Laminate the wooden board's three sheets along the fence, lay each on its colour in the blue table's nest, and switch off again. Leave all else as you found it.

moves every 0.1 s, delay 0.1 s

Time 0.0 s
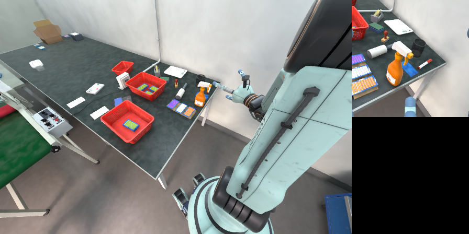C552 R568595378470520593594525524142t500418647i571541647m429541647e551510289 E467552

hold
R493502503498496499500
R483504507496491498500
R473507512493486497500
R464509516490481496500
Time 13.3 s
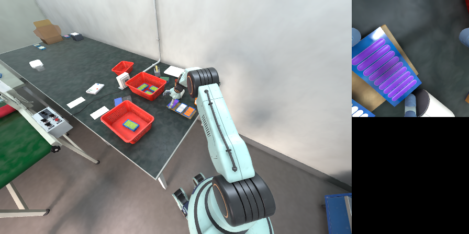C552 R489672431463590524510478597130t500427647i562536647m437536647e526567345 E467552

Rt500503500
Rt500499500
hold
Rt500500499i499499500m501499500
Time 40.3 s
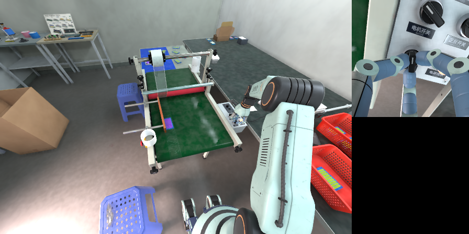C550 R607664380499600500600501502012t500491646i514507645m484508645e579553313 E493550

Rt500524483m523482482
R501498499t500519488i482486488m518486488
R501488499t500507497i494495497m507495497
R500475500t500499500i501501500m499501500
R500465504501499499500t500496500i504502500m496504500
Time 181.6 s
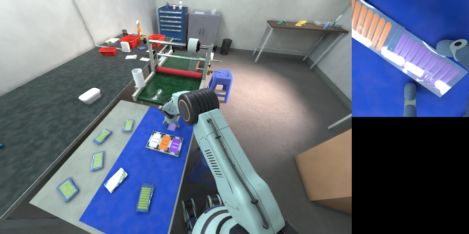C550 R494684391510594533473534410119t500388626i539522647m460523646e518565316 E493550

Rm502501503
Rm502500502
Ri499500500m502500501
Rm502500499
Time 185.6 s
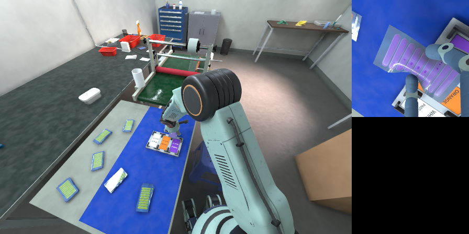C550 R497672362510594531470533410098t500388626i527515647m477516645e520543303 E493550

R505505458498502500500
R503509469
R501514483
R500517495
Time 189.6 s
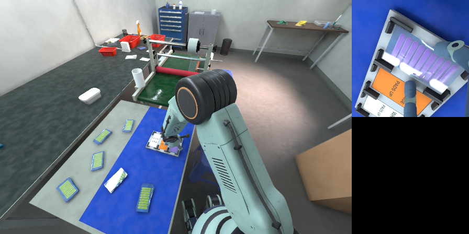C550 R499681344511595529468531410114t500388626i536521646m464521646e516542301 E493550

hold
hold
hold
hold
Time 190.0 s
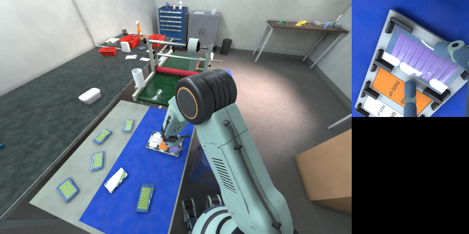C550 R499681344511595529468531410114t500388626i536521646m464521646e516542301 E493550

hold
hold
hold
hold
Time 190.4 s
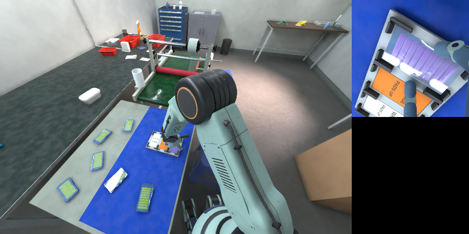C550 R499681344511595529468531410114t500388626i536521646m464521646e516542301 E493550

R500489501
R500478503
R501479515
R502486531500499500500
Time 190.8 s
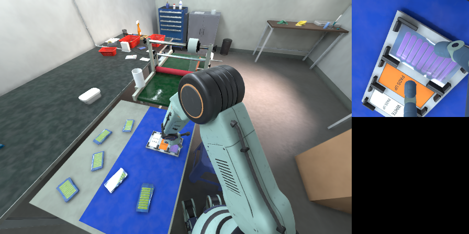C550 R499675346511595529468531410114t500388626i536521646m464521646e518539298 E493550

R502494543
R502499549501499500500
R502501551
R502501551501498499500
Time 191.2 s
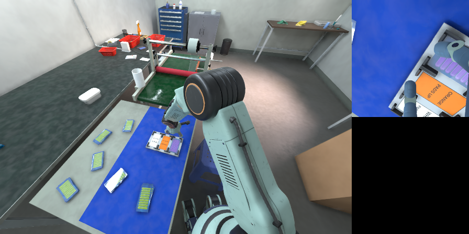C550 R499673365510595530470532410114t500388626i536521646m464521646e521542303 E493550

R502501552
R502501552502499500500
R502502552502499500500
R503503552
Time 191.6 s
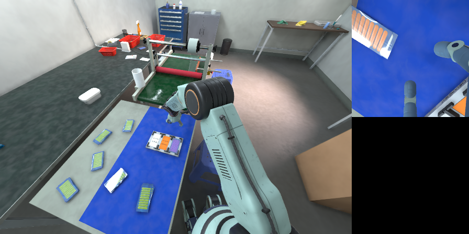C550 R500673388510594531471533410114t500388626i536521646m464521646e522553311 E493550

R502505551501499500500
R502508548
R501508539
R501506527
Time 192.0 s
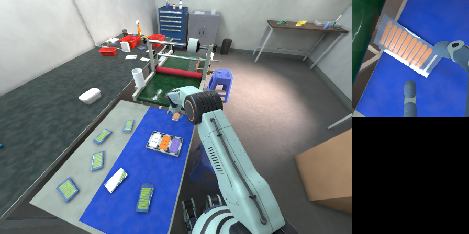C550 R501675408510594531472533410114t500388626i536521646m464521646e523570320 E493550

R501502514
hold
hold
hold
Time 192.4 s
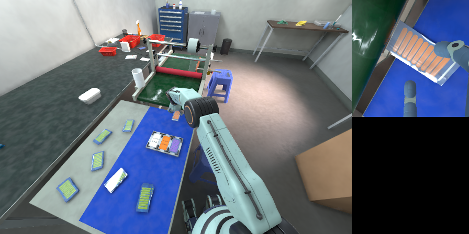C550 R501677415510594532472534410114t500388626i536521646m464521646e523579323 E493550

hold
hold
hold
hold
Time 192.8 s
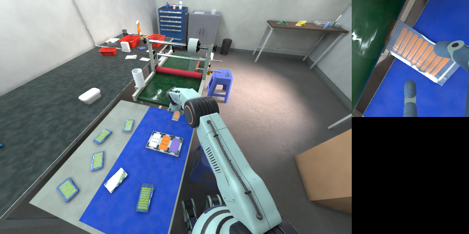C550 R501677415510594532472534410114t500388626i536521646m464521646e523579323 E493550

hold
hold
hold
hold
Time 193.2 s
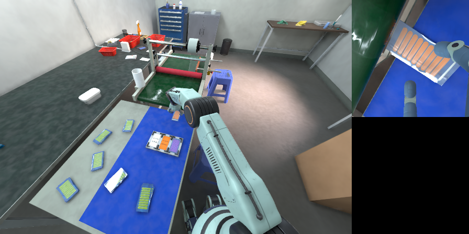C550 R501677415510594532472534410114t500388626i536521646m464521646e523579323 E493550

hold
hold
hold
hold
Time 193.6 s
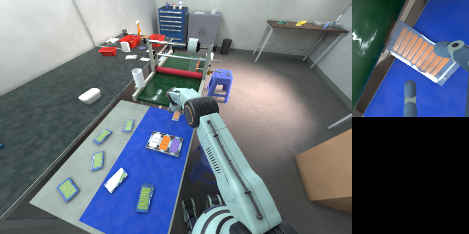C550 R501677415510594532472534410114t500388626i536521646m464521646e523579323 E493550

R500502501
R500504502
R501505503
R501504503
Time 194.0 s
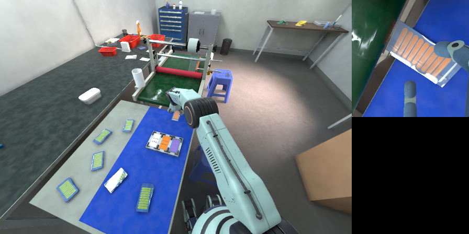C550 R501678416510594532472534410114t500388626i536521646m464521646e523580323 E493550

R501504503
R501505503
R501506503500499500500
R501505503
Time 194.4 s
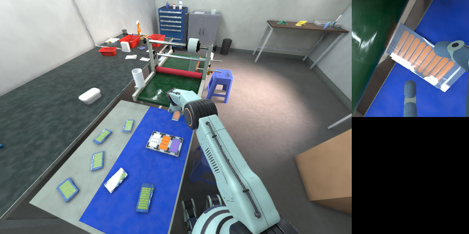C550 R502680417510594532473534410114t500388626i536521646m464521646e523583324 E493550

R501505503
R500505502
R500504501
R500504500
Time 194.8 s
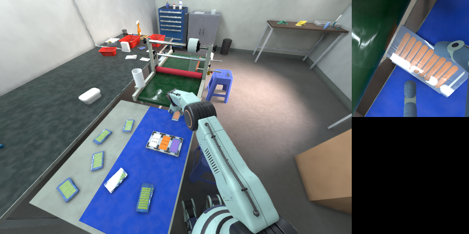C550 R502682418510594532473534410114t500388626i536521646m464521646e523586324 E493550

R500504500
R500504500
R500504500
R500503500
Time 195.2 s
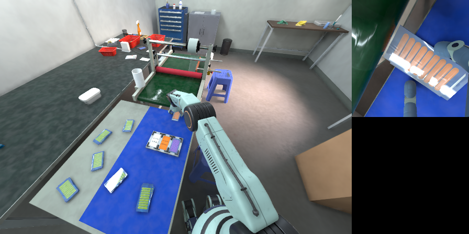C550 R502683418510594532473534410114t500388626i536521646m464521646e523587324 E493550

R500503500
R500503500
R500500500
Rm500501501
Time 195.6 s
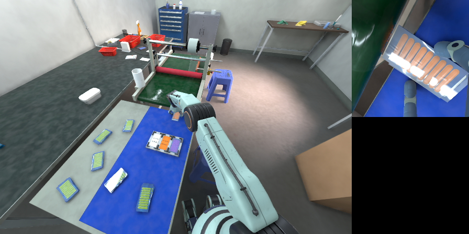C550 R502685418510594532473534410114t500388626i536521646m464520646e523588325 E493550

hold
hold
hold
Rm500501500
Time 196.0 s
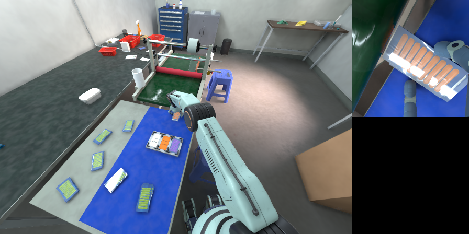C550 R502684418510594532473534410114t500388626i536521646m464520647e523588324 E493550

hold
hold
Rm500501499
hold
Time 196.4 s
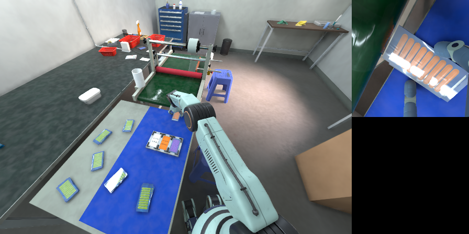C550 R502684418510594532473534410114t500388626i536521646m464521647e523588324 E493550

Rm500502499
R500499501
R500499501501500500500m500500501
R500499500
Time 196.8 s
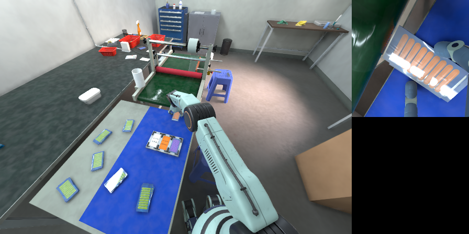C550 R502684418510594533473534410114t500388626i536521646m464522646e523588324 E493550

hold
Rm500499500
hold
hold
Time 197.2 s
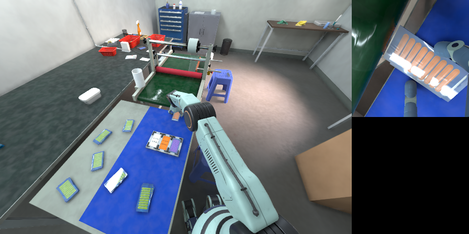C550 R502684418510594533473535410114t500388626i536521646m464521647e523587324 E493550

hold
hold
hold
hold
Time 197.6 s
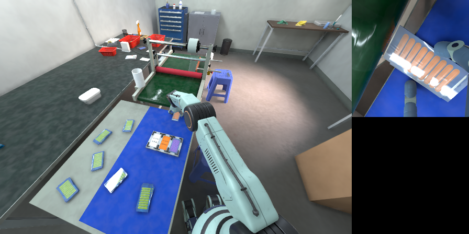C550 R502684418510594533473535410114t500388626i536521646m464521647e523587324 E493550

hold
hold
hold
hold
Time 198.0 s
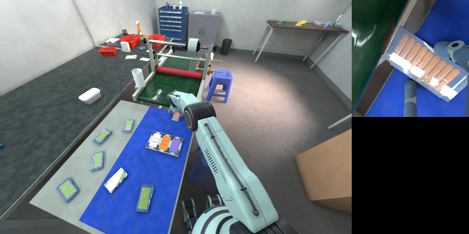C550 R502684418510594533473535410114t500388626i536521646m464521647e523587324 E493550

hold
hold
Ri494496500m506496500
hold
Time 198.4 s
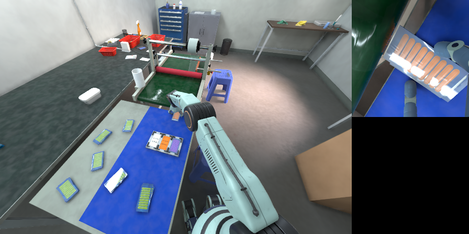C550 R502684418510594533473535410114t500388626i536521646m464521647e523587324 E493550

hold
Ri497498500
Ri495498500m505498500
Ri493498500m507498499
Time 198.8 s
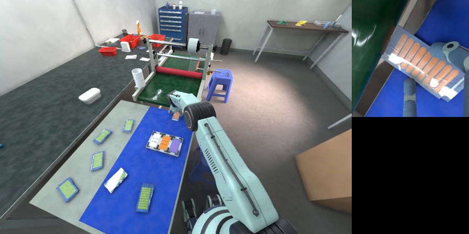C550 R502684418510594533473535410107t500388626i532517647m468517647e523587324 E493550

Ri491498499m509498499
Ri492498499m508499498
Ri493499498
Ri497500498m503501498
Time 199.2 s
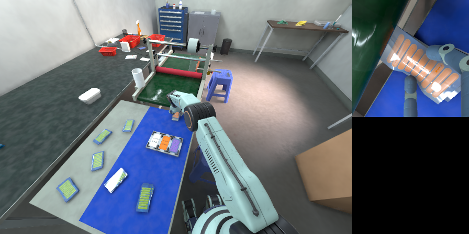C550 R502684418510594533473535410101t500388626i527516647m473516647e523587324 E493550

hold
hold
hold
hold
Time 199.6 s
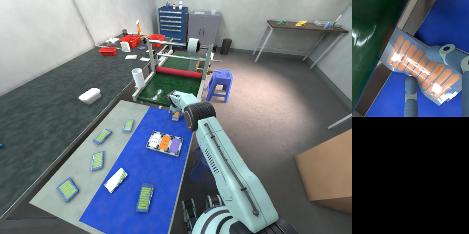C550 R502684418510594533473535410101t500388626i526516646m473517645e523587324 E493550

hold
hold
hold
hold
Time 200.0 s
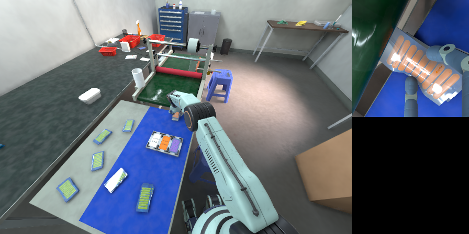C550 R502684418510594533473535410101t500388626i526516646m473517645e523587324 E493550

hold
hold
hold
R499492496
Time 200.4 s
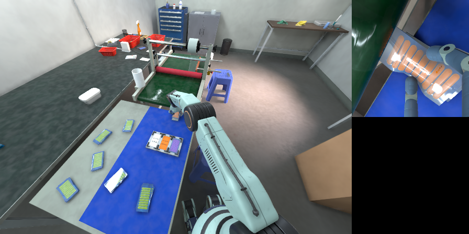C550 R502684418510594533473535410101t500388626i526516646m473517645e523587324 E493550

R498484491
R495480484
R492482477
R489486466
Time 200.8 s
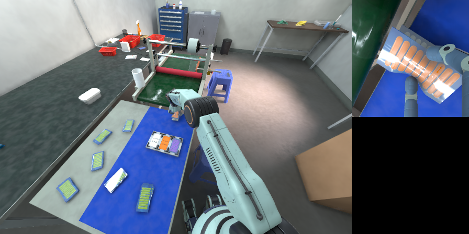C550 R501679414510594533473535410101t500388626i526516646m473517645e523578322 E493550

R487490457
R485492451
R484494450
R484496451
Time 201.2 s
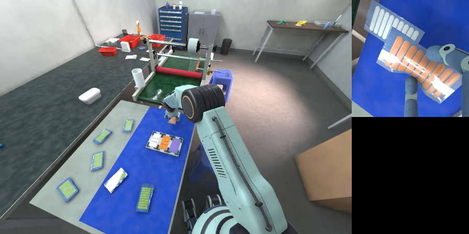C550 R496674397510594534473535410101t500388626i526516646m473517645e520561315 E493550

R485498452
R485500452498501500500
R484501451
R484501451498500500500
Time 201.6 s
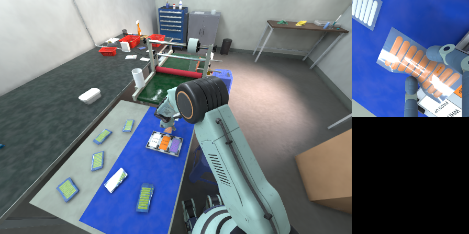C550 R488673372510594533472534410101t500388626i526516646m473517645e516549306 E493550

R485502453497500500500
R488505461
R491510471
R495514485
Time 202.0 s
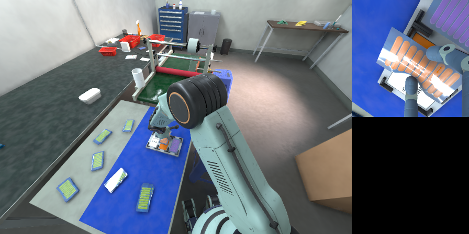C550 R482674353510595530472532409101t500388626i526516646m473517645e512544299 E493550

R499516496
R500515500
R500511500
R500506500
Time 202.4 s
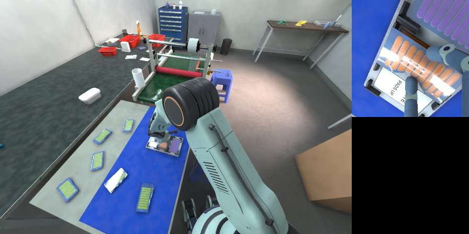C550 R481681351510595530472531409101t500388626i526516646m473517645e509547300 E493550

hold
R500500500500500501500
hold
hold
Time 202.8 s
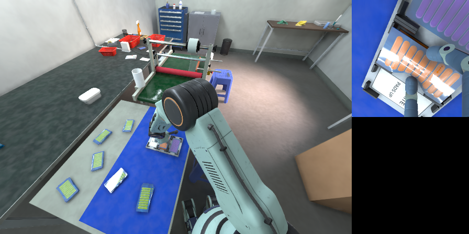C550 R481681351509595530472531409101t500388626i526516646m473517645e508548301 E493550

hold
hold
hold
hold
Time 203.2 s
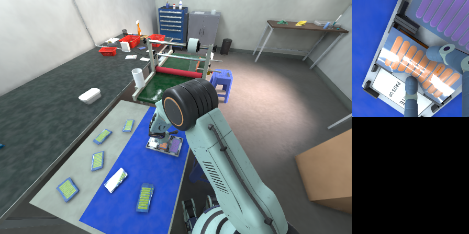C550 R481681351509595530472531409101t500388626i526516646m473517645e509548301 E493550

hold
hold
hold
hold
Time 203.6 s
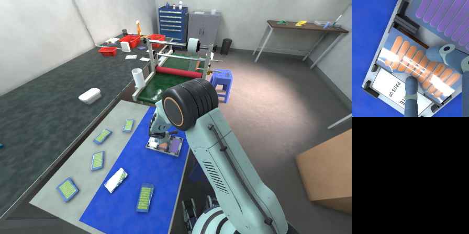C550 R481681351509595530472531409101t500388626i526516646m473517645e509548301 E493550

hold
Ri510506500m490506500
Ri514508499m486508499
Ri513508499m487508499
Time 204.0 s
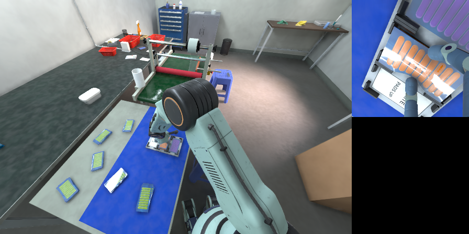C550 R481681351509595530472531409107t500388626i531519646m469520646e509548301 E493550

Ri509505499m491505499
Ri500500501m500499501
Ri496497501m504496501
hold
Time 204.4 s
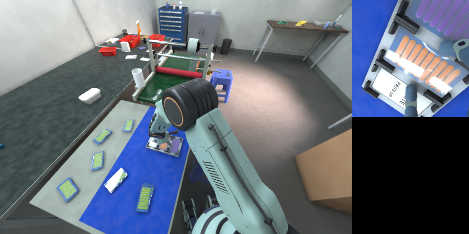C550 R481681351509595530472531409121t500388626i540524646m460525645e509548301 E493550

Ri497497501m503497501
hold
Rm501499501
hold
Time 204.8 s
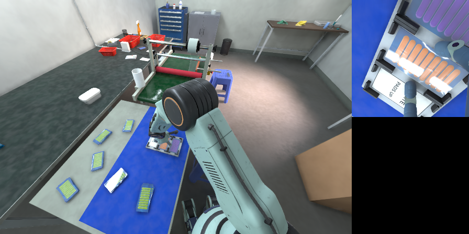C550 R481681351509595530472531409115t500388626i536521647m463521646e509548301 E493550

hold
hold
hold
hold
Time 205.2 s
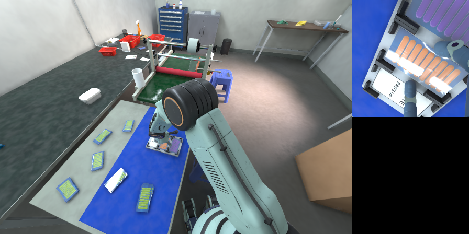C550 R481681351509595530472531409114t500388626i536521647m464521647e509548301 E493550

hold
hold
hold
hold
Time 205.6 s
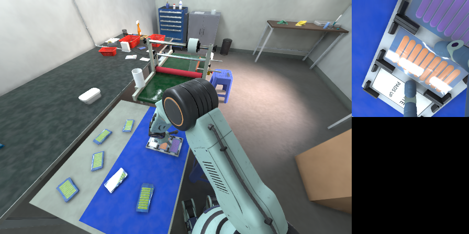C550 R481681351509595530472531409114t500388626i536521647m464521647e509548301 E493550

hold
hold
hold
hold
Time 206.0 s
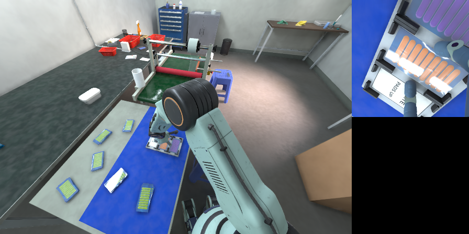C550 R481681351509595530472531409114t500388626i536521647m464521647e509548301 E493550

hold
hold
hold
hold
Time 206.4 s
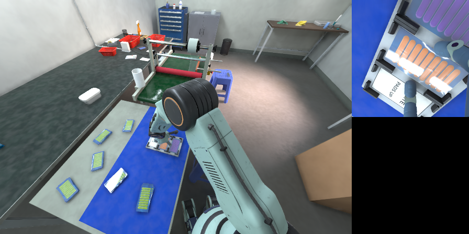C550 R481681351509595530472531409114t500388626i536521647m464521647e509548301 E493550

hold
R500489500
R501479502
R505479513
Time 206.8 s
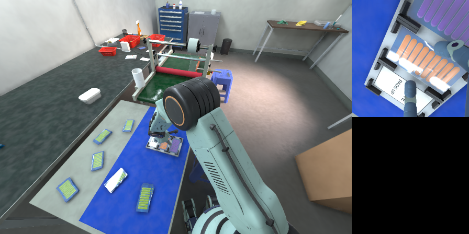C550 R481678351509595530472531409114t500388626i536521647m464521647e509547300 E493550

R509485525500500499500
R511492536
R514498544501500500500
R515501547
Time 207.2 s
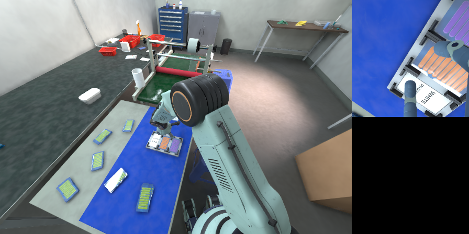C550 R485673363509595530472532409114t500388626i536521647m464521647e513545301 E493550

R515501546501500500500
R515501546502500499500
R515501547
R515501547
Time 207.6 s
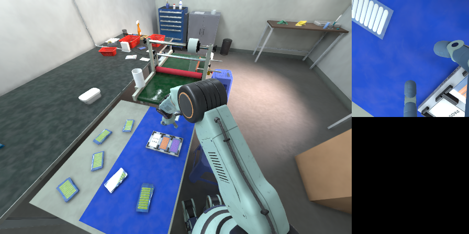C550 R492673384510594532473533410114t500388626i536521647m464521647e517553309 E493550

R514502546
R514505545
R514507544
R511507534
